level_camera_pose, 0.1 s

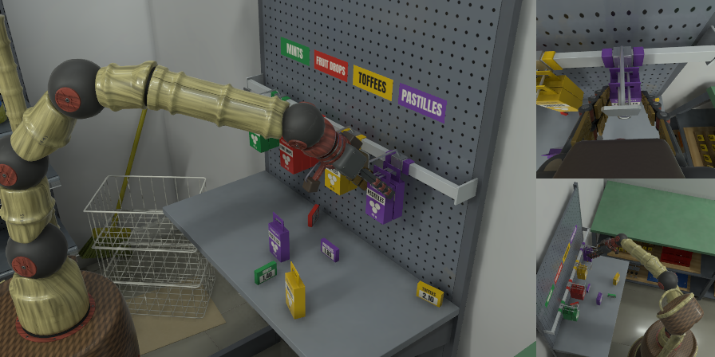R 209 638 1049, 59 71 39, 56 0 -83, 57. Base. Camera 924, -2 51 86, 100 4 0
R552660512559571539556500417057 B500500500

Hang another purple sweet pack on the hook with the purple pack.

R552659512559570540556500417069
